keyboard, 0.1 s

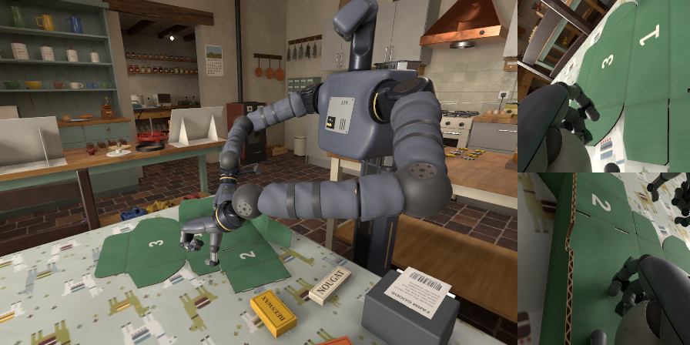R -98 434 788, -1 100 -1, -6 -1 -100, 26, tips 16 19 106, 16 75 107, 6 44 74, -10 40 66, -22 39 60. L -154 391 543, -30 95 -13, 80 17 -58, 33, tips 15 -14 109, 15 -81 110, 6 -43 74, -10 -40 66, -22 -39 59. Base. Camera 433, 0 30 95, 100 1 0

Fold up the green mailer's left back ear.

R> z9 L> f5 w1
